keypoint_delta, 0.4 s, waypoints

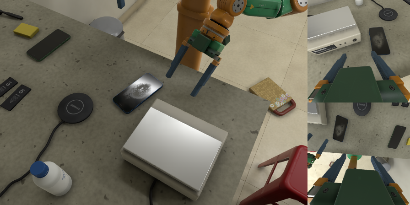R -126 347 534, 0 100 0, -86 0 51, 80. L 66 516 394, -49 72 -49, -70 1 71, 80. Camera 572, -2 84 54, 100 2 0

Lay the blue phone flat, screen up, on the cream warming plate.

R499500501501500500501500500 L403510536496496500493495497
